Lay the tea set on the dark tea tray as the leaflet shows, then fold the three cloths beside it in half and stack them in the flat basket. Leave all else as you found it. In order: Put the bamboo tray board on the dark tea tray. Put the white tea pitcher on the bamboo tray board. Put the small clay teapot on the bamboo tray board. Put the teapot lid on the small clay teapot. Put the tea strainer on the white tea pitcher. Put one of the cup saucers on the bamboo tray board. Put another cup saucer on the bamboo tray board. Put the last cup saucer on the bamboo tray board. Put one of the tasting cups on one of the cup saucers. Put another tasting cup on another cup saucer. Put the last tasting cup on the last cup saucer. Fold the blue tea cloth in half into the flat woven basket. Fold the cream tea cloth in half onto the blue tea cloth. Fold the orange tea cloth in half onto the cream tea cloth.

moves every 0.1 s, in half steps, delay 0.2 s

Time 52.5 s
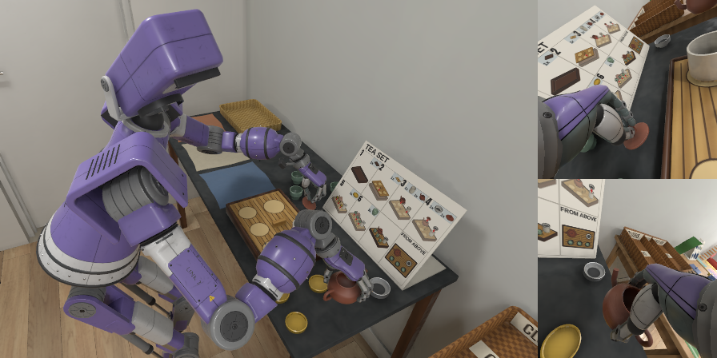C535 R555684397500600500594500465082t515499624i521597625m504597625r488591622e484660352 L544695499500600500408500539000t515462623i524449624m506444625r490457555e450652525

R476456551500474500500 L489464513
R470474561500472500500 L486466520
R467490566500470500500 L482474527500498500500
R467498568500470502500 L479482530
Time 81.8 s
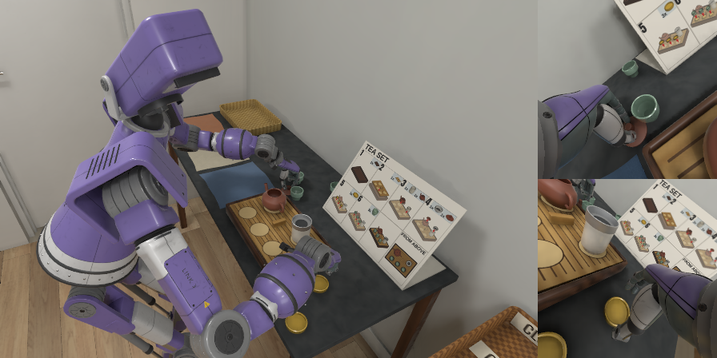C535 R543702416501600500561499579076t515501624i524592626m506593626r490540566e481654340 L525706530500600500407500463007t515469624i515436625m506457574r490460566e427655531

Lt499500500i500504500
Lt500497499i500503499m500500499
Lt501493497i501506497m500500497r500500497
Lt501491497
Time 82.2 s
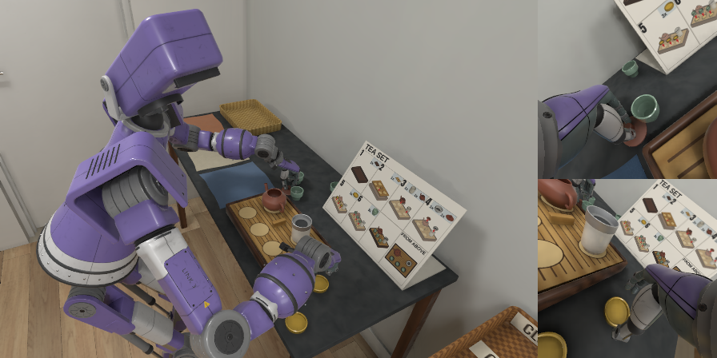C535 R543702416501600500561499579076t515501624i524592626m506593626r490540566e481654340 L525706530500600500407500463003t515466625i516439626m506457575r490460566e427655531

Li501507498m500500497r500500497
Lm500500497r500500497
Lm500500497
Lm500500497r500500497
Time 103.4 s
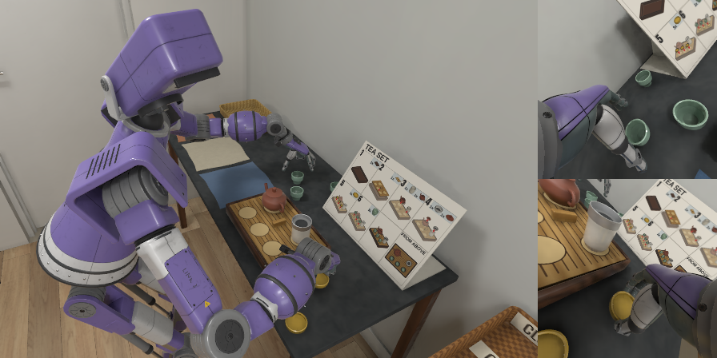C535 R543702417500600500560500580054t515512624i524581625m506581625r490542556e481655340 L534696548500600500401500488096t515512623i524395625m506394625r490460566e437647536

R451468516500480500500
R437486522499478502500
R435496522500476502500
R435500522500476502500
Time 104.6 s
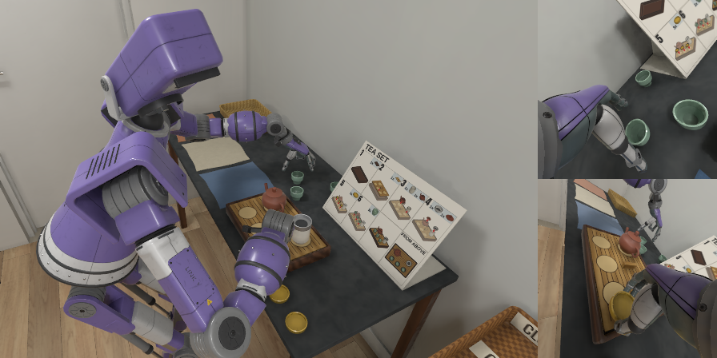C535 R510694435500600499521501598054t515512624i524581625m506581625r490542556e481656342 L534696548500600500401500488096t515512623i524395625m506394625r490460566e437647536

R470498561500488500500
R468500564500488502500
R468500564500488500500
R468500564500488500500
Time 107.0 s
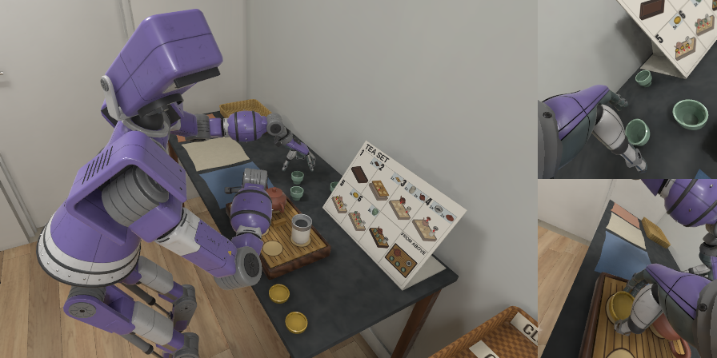C535 R486698485500600499488501599054t515512624i524581625m506581625r490542556e485665390 L534696548500600500401500488096t515512623i524395625m506394625r490460566e437647536

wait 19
R500502500
R500506500
R500508500
R500508500
R500508500
R500506500502500500500
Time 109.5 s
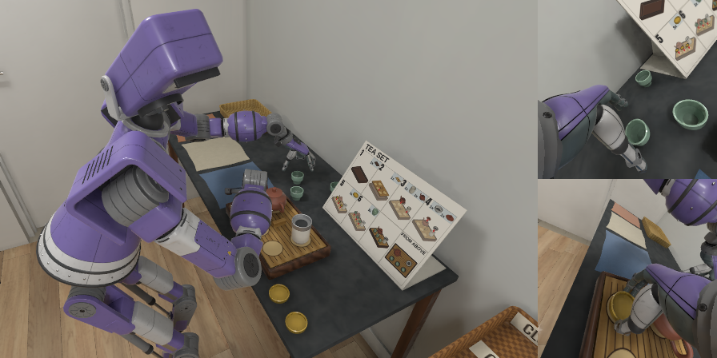C535 R486699485500600499488501599054t515512624i524581625m506581625r490542556e485665389 L534696548500600500401500488096t515512623i524395625m506394625r490460566e437647536

R502506500
R502506500
R500500500
hold
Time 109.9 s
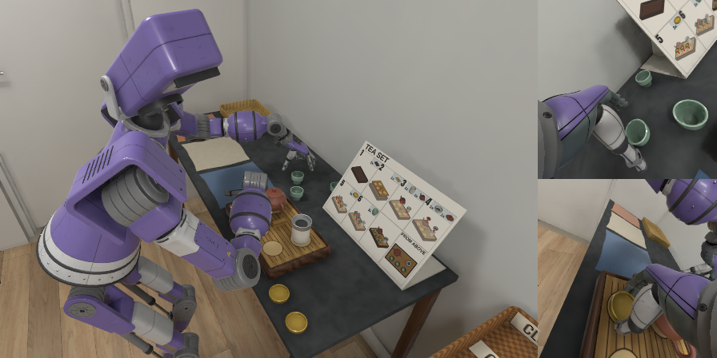C535 R486700485500600501488499599054t515512624i524581625m506580625r490542556e484665389 L534696548500600500401500488096t515512623i524395625m506394625r490460566e437647536

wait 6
Rt501511499m500493498r500501499
Rt500505500i500498500m500497499
Rt500499500i500501500m500501500r500499500
Rr500499501
Rt500499500i500502500m500502500
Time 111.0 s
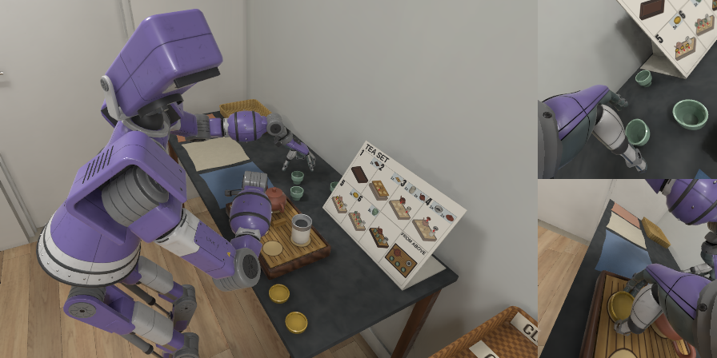C535 R486700485500600500488500599055t515511624i524581625m506581625r490543555e484665389 L534696548500600500401500488096t515512623i524395625m506394625r490460566e437647536

Rt500498500i500503500m500502500
Rt500496500i500504500m500504500
Rt500492500i500508500m500509500r500499504
Rr500499505
Rr500498506
Rr500499506
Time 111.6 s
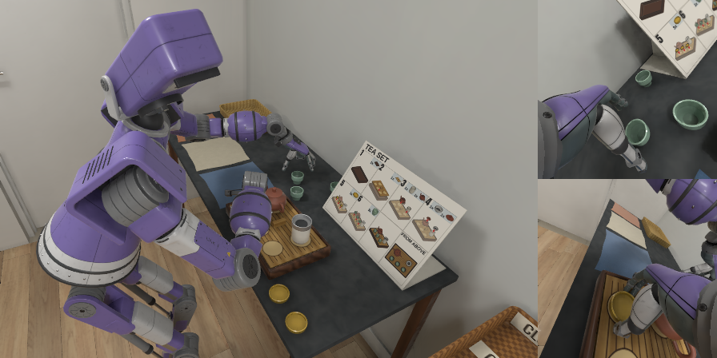C535 R486700485500600500488500599065t515507624i524587625m506586625r490542557e484665389 L534696548500600500401500488096t515512623i524395625m506394625r490460566e437647536

hold
hold
hold
hold
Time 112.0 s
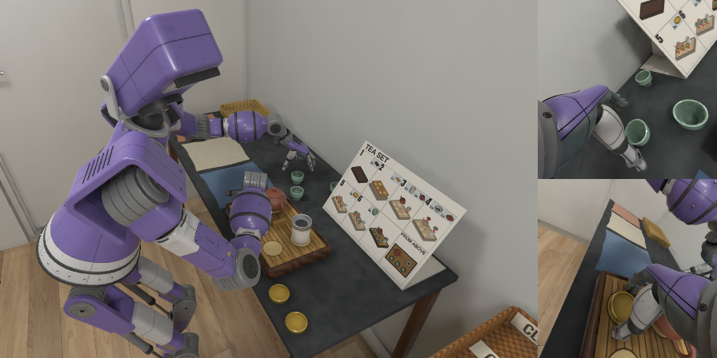C535 R486700485500600500488500599074t515502624i524591625m506591625r490540565e484665389 L534696548500600500401500488096t515512623i524395625m506394625r490460566e437647536

R500490500
R500478498
R505468486498504500500
R513466470498508500500
R521476452500512500500
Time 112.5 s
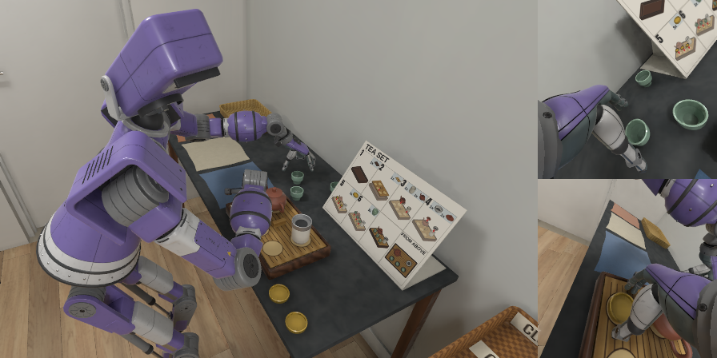C535 R486697485500600500488500599075t515502624i524591625m506591625r490540565e485665389 L534696548500600500401500488096t515512623i524395625m506394625r490460566e437647536

R525492436500516500500
R529498427500518500500
R529500427500518500500r500500501
R529500427500518500500
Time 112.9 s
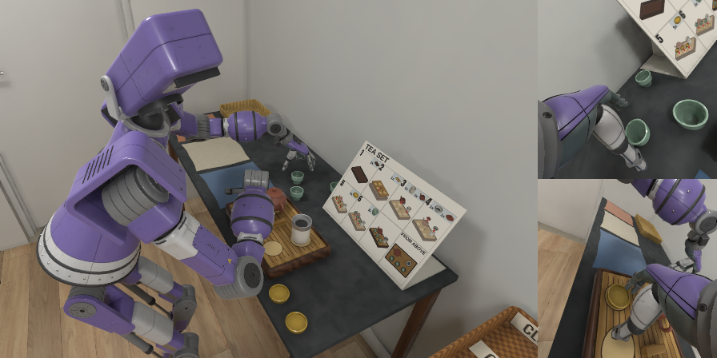C535 R490693475500600500497500600075t515502624i524591625m506592625r490540565e486665380 L534696548500600500401500488096t515512623i524395625m506394625r490460566e437647536

R529502427499518502500
R530502429498518500500
R530500429500518500500
R528500429500520500500
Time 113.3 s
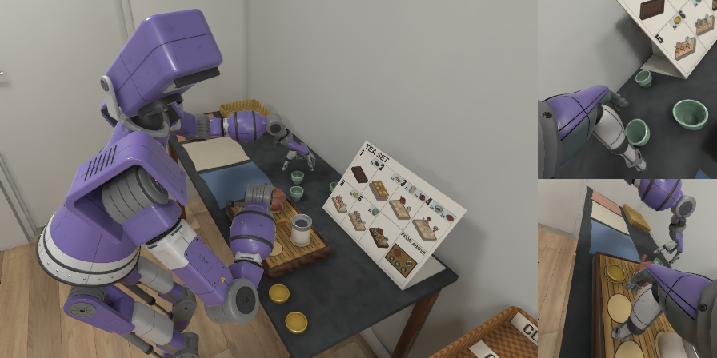C535 R497693457500600500513500599075t515502624i524591625m506592625r490540566e483664360 L534696548500600500401500488096t515512623i524395625m506394625r490460566e437647536

R527502427498522500500
R527502427498522500500
R529502425500524500500
R525502428500526500500
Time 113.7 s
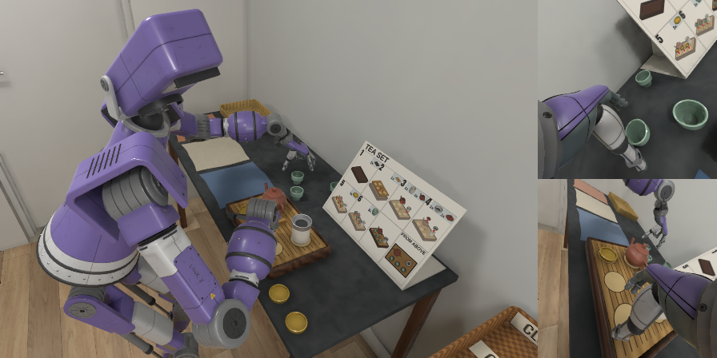C535 R502693443500600500526500597075t515502624i524591625m506592625r490540566e480662350 L534696548500600500401500488096t515512623i524395625m506394625r490460566e437647536

R523502428500528500500
R522502431500530500500
R520502433498530500500
R521502435498530500500
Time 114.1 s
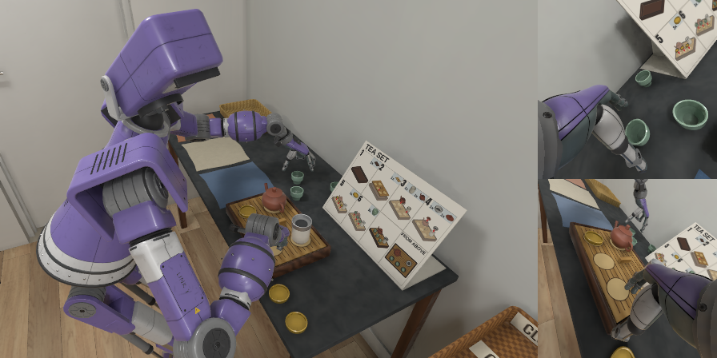C535 R507693427500600500544500590075t515502624i524591625m506592625r490540566e473657335 L534696548500600500401500488096t515512623i524395625m506394625r490460566e437647536

R519504437500530500500
R517518444500528498500
R512536458500524498500
R506546476500518500500
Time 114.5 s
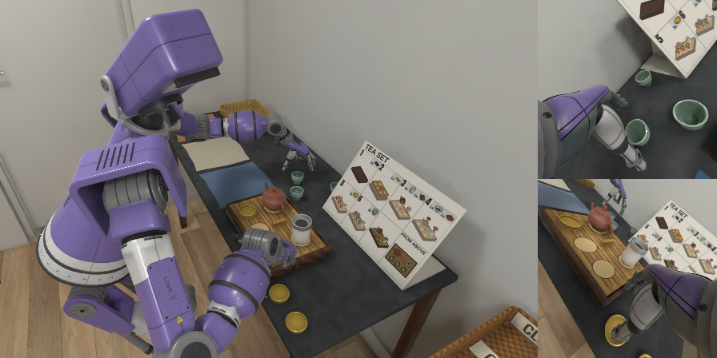C535 R512693413499600500563500578075t515502624i524591625m506592625r490540566e466651325 L534696548500600500401500488096t515512623i524395625m506394625r490460566e437647536

R504544491498510500500
R501538498498506500500
R500526500
R498514500
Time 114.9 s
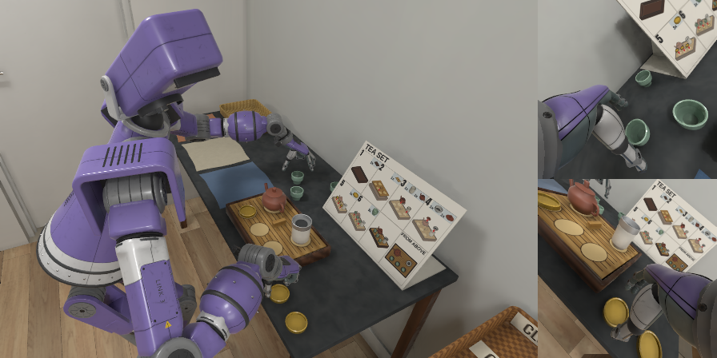C535 R513702407499600500573500568075t515502624i524591625m506592625r490540566e461651323 L534696548500600500401500488096t515512623i524395625m506394625r490460566e437647536

hold
hold
hold
hold
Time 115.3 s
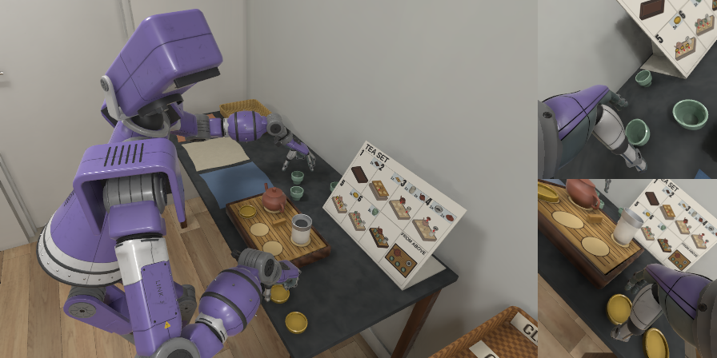C535 R513705407499600500574501567075t515502624i524591625m506592625r490540566e460653324 L534696548500600500401500488096t515512623i524395625m506394625r490460566e437647536

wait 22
R500506500
R500510500500502500500
R500512500
R500512502
R500512502
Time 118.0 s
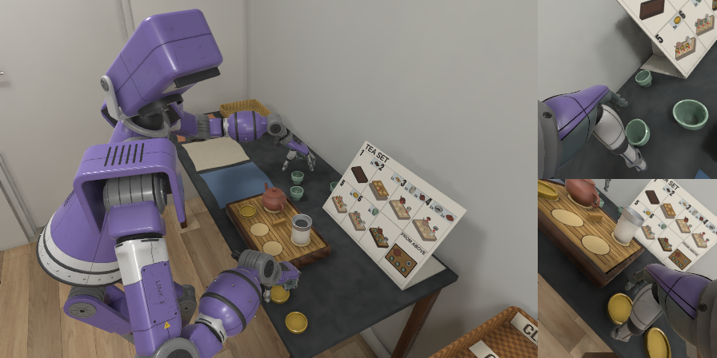C535 R513707407499600500575501567075t515502624i524591625m506592625r490540566e459654325 L534696548500600500401500488096t515512623i524395625m506394625r490460566e437647536

R500510500501500498500
R500508500
R500506500
hold
